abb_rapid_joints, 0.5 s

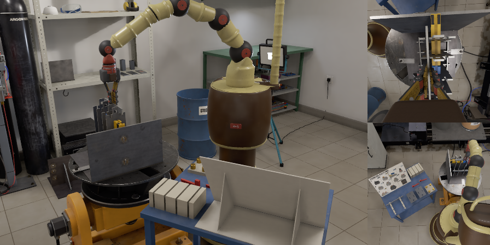R joints 59 37 23 63 0 57 -105, 403 -618 935, -1 1 -100, 73 -69 -2, 4. Torso joints 225. Base. Camera 1953 131 1439, -91 -22 -34, -23 97 -1
MoveAbsJ [58.8,37.5,22.8,63.0,-0.5,57.2,-105.1], vmax, fine, tool0;
g_MoveTo 4.5;
Set_torso [225.3];
Set_base [0.0,0.0,0.0];

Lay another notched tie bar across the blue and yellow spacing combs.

MoveAbsJ [58.8,38.2,23.2,62.9,-0.5,56.1,-105.1], vmax, fine, tool0;
g_MoveTo 0.0;
Set_base [0.0,-0.2,0.0];
